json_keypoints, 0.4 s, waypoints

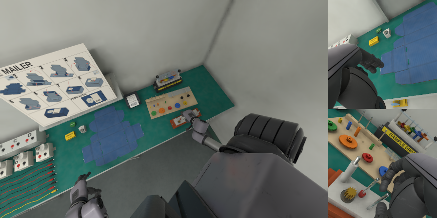R 244 -343 872, 10 -5 -99, 92 -38 11, 8, tips 15 30 108, 22 63 110, 5 43 74, -11 40 65, -27 38 59. L 381 347 1005, 0 0 -100, -100 0 0, 96, tips 15 12 123, 26 -105 124, 5 -106 125, -16 -106 122, -40 -102 103. Base. Camera 197 -42 1727, 24 -27 -93, -74 -67 0
{"right": {"points": [233.0, -337.7, 990.9, 231.6, -338.0, 870.1, 257.3, -348.7, 873.1], "thumb": [15.1, 30.2, 108.1], "index": [22.3, 63.0, 109.5], "middle": [5.0, 43.5, 73.6], "ring": [-11.3, 40.1, 65.1], "little": [-27.0, 37.6, 59.0]}, "left": {"points": [381.3, 347.3, 1124.9, 323.3, 347.3, 1004.9, 439.3, 347.3, 1004.9], "thumb": [15.0, 12.0, 123.1], "index": [25.9, -105.4, 124.4], "middle": [5.0, -106.2, 125.3], "ring": [-16.1, -106.3, 121.7], "little": [-39.7, -102.0, 103.2]}, "base": [0.0, 0.0, 0.000]}

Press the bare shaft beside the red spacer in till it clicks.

{"right": {"points": [233.0, -337.7, 1004.5, 231.8, -338.0, 883.7, 257.3, -348.6, 886.6], "thumb": [15.1, 30.0, 108.1], "index": [22.3, 63.2, 109.6], "middle": [5.0, 43.5, 73.8], "ring": [-11.3, 40.0, 66.2], "little": [-27.2, 37.5, 59.1]}}
